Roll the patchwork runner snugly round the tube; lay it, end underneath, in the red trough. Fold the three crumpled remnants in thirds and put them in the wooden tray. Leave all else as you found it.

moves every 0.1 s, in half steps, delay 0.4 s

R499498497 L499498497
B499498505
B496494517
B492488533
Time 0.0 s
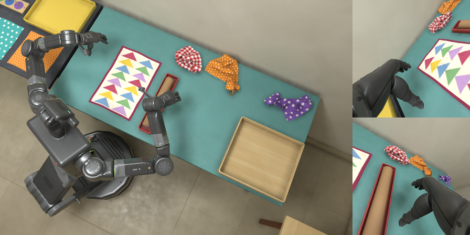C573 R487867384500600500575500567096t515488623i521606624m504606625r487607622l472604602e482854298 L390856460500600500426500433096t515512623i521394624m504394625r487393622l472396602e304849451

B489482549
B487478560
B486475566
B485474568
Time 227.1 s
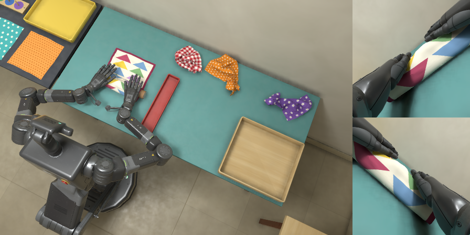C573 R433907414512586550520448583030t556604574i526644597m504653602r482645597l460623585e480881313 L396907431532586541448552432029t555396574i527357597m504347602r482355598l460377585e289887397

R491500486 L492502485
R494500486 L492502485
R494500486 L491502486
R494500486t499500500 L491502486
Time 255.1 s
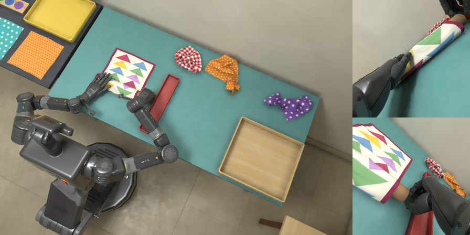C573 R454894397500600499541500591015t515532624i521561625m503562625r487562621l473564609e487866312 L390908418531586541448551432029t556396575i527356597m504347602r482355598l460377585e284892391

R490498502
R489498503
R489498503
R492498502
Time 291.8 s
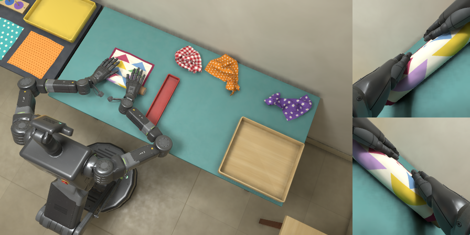C573 R436907424509590543521456588030t555604574i527643597m504654602r483645598l460623585e480872323 L399907442526590535446543428029t556396575i527357597m504347602r483355597l461377585e293873407

R509500514 L507502513t501500500
R507500513t499500500 L508502511
R507500513 L508502511t502501499
R507500513t499500500 L507502513t502501499
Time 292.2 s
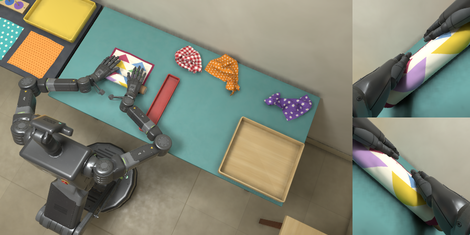C573 R437906427510590543520456588030t557604574i527643597m504654602r483645598l460623585e480872324 L400907445526590535446544428029t554396575i527357597m504347602r483355597l461377585e294873407

R506500514 L507502513t501501500
R506500514 L507502513
R506500514 L507500513t501500500
R509500514 L507500513t501500500
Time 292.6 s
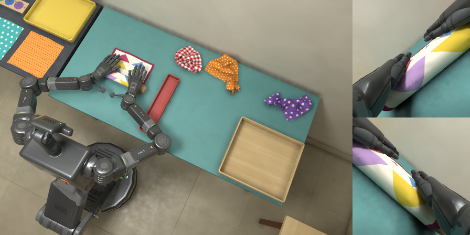C573 R439906430509590543521456588030t555604574i527643597m504654602r483645598l460623585e479871326 L401906448526590535446543428029t555396574i527357597m504347602r483355597l461377585e296873408

R507498513 L507500513
R507498513t501500500 L507500513
R506500514 L507500513
R507500513 L507500513
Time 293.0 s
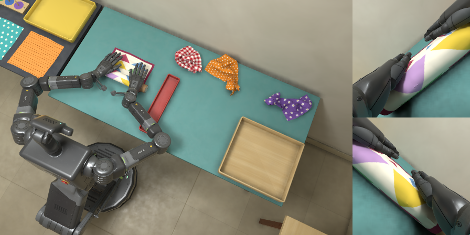C573 R440906433509590542521457588030t555604574i527643597m504654602r483645598l460623585e478871327 L403906451526590534446543428029t556396574i527357597m504347602r483355597l461377585e298873408

R506498510 L505500512t499500501
R504498509 L504500509
R503498506 L503500506
R503498504
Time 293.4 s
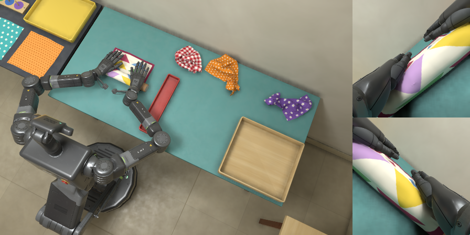C573 R441907436510590542520457588030t556604574i527643597m504654602r483645598l460623585e477871328 L404907454526590534446543428029t556396574i527357597m504347602r483355597l461377585e299872409

L500500500
R498498499t499500500
hold
Lt500500499
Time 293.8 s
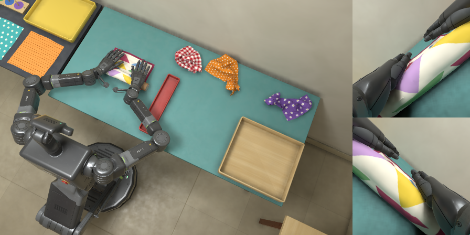C573 R443907438510590542521457588030t556604574i527643597m504654602r483645598l460623585e477871329 L405907456526590535446543428029t556396575i527357597m504347602r483355597l461377585e301872409

hold
hold
hold
Rt501500500 L499494497
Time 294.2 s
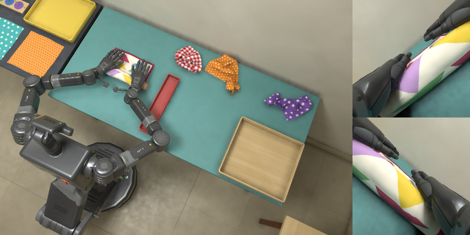C573 R443907438510590543521456588029t555604574i527643597m504654602r483645598l460623585e477871330 L405907456526590535446543428029t555396575i527357597m504347602r483355597l461377585e301872409

Rt501499500 L499490497
L497484494
L495480488
Rt499500500 L491480479
Rt497501501 L485482469
Rt495502501 L480486457
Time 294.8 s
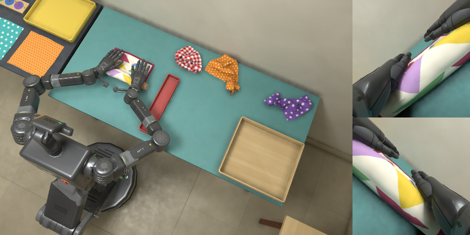C573 R443907438510590543520456588030t556604574i527643597m504654602r483645598l460623585e477871330 L405906456526590535446543428029t555396574i527357597m504347602r483355597l461377585e301872409

L476490451
Rt499500500 L475494446
L475494446e474502493
L477498449e478500495
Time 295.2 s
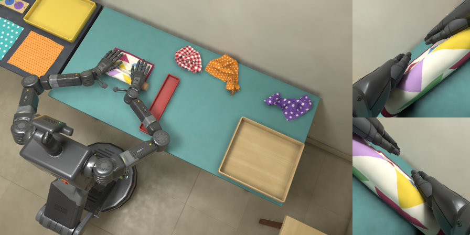C573 R443907438509590542521456588030t554604574i527643597m504654602r483645598l460623585e477871329 L404903453526590535446544428029t555396574i527357597m504347602r483355597l461377585e298871409

Rt500500499 L480500457500500500500
Rt499501499 L486506467
Rt498501500 L490508476
Rt498501500 L495512484
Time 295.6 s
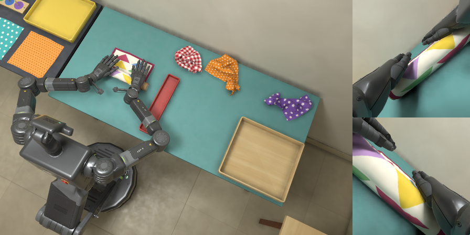C573 R443907438510590542521456588029t551605575i527643597m504654602r483645598l460623585e477871330 L399902443526590535446544428029t555396574i527357597m504347602r483355597l461377585e293873407

Rt499500500 L497512489
Rt501500500 L498508492
Rt501500500 L498504495
hold
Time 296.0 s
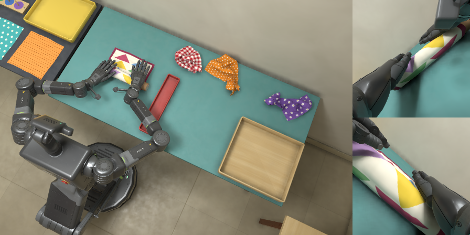C573 R443907438510590542521456588028t551605574i527643597m504654602r483645598l460623585e477871330 L396903436527590535446544428029t555396574i527357597m504347602r483355597l461377585e290874406

Rt501500500 L499500497
L499498497501500498500
hold
hold
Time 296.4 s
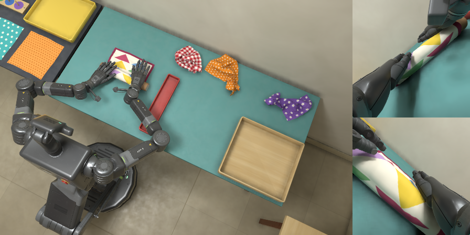C573 R443907438510590542521456588028t550605574i527643597m504654602r483645598l460623585e477871330 L395905434527590535446544428029t555396574i527357597m504347602r483355597l461377585e290875405

hold
L501500498
Rt501499499 L501504498
L501506498
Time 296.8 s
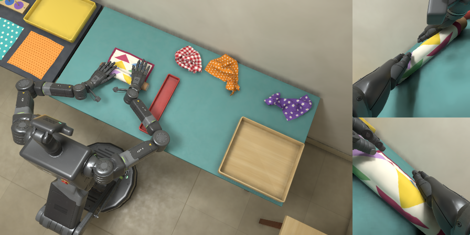C573 R443907438510590542521456588028t552605574i527643597m504654602r483645598l460623585e477871330 L395905434527590535446544428029t555396574i527357597m504347602r483355597l461377585e289875405

L500506500499500502500
Rt498501501 L500506500
Rt497501501 L500506500
L499508497502500501500
Rt501500500 L499508497
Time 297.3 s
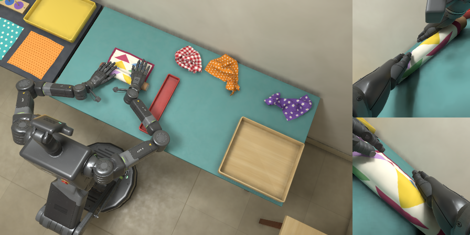C573 R443907438510590542521456588029t552605574i527643597m504654602r483645598l460623585e477871330 L396906434527590535446545428029t555396574i527357597m504347602r483355597l461377585e290876405

L499508497
Ll500501502
L501502498l500502503
Li500501502
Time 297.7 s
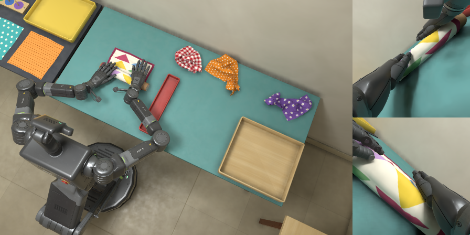C573 R443907438510590542521456588028t550606574i527643597m504654602r483645598l460623585e477871330 L396908434526590535446544428029t555396574i527357597m504347602r483355597l460377584e290876404

Rt500499500 Ll500503504
Rt501499500 L499504497l500503503
hold
Rt501500500 L499504497i500502502
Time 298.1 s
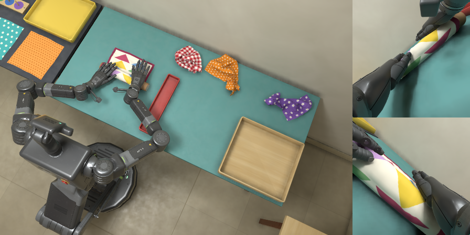C573 R443907438510590543521456588028t552605574i527643597m504654602r483645598l460623585e477871330 L396908434526589536446545429030t555396574i527356596m504347602r483355597l460375583e290877404

Rt498501500 Ll501503503
Rt498501500
Rt499500500 Li500502502
hold
